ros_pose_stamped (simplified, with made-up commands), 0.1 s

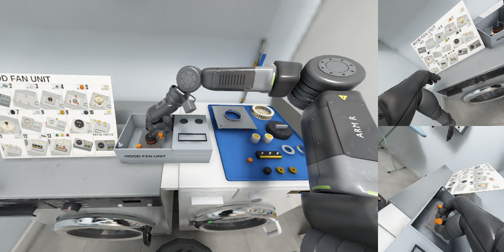R 477 -56 107, -1 0 -100, 19 98 0, 11, tips 15 34 124, 24 59 125, 6 60 126, -10 42 58, -22 41 52. L 332 422 204, 0 0 -100, -100 9 0, 96, tips 15 12 123, 21 -106 124, 4 -106 125, -13 -107 122, -28 -104 102. Base. Head -20 35. Camera 143 -28 444, 69 -28 -67, -34 -94 5
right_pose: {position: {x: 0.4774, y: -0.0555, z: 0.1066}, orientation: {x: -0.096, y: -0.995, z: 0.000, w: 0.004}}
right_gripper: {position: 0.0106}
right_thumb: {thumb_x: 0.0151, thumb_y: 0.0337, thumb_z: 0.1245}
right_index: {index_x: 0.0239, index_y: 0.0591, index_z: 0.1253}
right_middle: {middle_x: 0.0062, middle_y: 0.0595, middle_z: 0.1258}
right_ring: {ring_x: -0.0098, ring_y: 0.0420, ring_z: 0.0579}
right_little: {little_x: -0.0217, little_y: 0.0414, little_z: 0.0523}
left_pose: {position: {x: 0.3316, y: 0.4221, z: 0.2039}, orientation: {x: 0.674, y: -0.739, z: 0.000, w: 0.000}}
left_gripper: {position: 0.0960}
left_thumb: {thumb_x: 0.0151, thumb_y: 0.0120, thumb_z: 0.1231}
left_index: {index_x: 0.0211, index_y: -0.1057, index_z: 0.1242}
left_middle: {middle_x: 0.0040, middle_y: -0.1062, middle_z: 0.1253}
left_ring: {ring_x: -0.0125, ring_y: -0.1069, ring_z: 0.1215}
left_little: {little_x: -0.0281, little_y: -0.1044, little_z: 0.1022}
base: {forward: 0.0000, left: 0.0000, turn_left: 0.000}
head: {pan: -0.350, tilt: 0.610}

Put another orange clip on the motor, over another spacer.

right_pose: {position: {x: 0.4833, y: -0.0467, z: 0.0776}, orientation: {x: -0.092, y: -0.996, z: -0.002, w: -0.001}}
right_gripper: {position: 0.0000}
right_thumb: {thumb_x: 0.0153, thumb_y: 0.0417, thumb_z: 0.1224}
right_index: {index_x: 0.0226, index_y: 0.0556, index_z: 0.1244}
right_middle: {middle_x: 0.0061, middle_y: 0.0547, middle_z: 0.1238}
right_ring: {ring_x: -0.0099, ring_y: 0.0421, ring_z: 0.0578}
right_little: {little_x: -0.0214, little_y: 0.0414, little_z: 0.0522}
left_pose: {position: {x: 0.3315, y: 0.4218, z: 0.2040}, orientation: {x: 0.674, y: -0.739, z: 0.001, w: 0.000}}
base: {forward: -0.0001, left: -0.0001, turn_left: 0.000}
